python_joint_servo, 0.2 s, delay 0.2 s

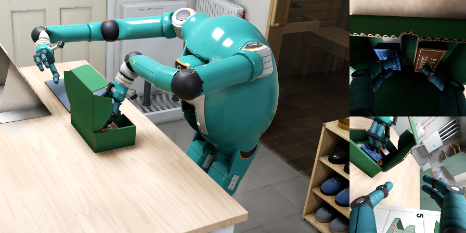R joints 69 53 -42 52 141 -76 -50, 614 -197 175, 14 94 -30, 56 18 81, 62, tips 0 -40 145, 12 39 146, -12 39 147. L joints 92 37 -77 108 58 -81 3, 491 -2 65, 48 -8 -88, 2 100 -8, 62, tips 0 40 146, 12 -38 146, -12 -39 147. Torso joints 477. Base. Camera 1115 1517 900, -47 -77 -44, -87 49 7
right.servo_j([1.202, 0.933, -0.727, 0.904, 2.462, -1.332, -0.866])
right.gripper.move(0.062)
right.move_thumb(0.000, -0.040, 0.145)
right.move_index(0.012, 0.039, 0.146)
right.move_middle(-0.012, 0.039, 0.147)
left.servo_j([1.609, 0.654, -1.351, 1.885, 1.015, -1.406, 0.055])
left.gripper.move(0.062)
left.move_thumb(0.000, 0.040, 0.146)
left.move_index(0.012, -0.038, 0.146)
left.move_middle(-0.012, -0.039, 0.147)
torso.move(0.477)
base.move(0.000, 0.000, 0.000)

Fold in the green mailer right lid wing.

right.servo_j([1.158, 0.969, -0.743, 1.130, 2.460, -1.160, -0.773])
right.move_thumb(0.000, -0.041, 0.146)
right.move_index(0.012, 0.038, 0.147)
left.servo_j([1.602, 0.644, -1.368, 1.873, 1.010, -1.409, 0.053])
left.move_thumb(0.000, 0.040, 0.145)
left.move_index(0.012, -0.040, 0.149)
left.move_middle(-0.012, -0.039, 0.146)
torso.move(0.476)
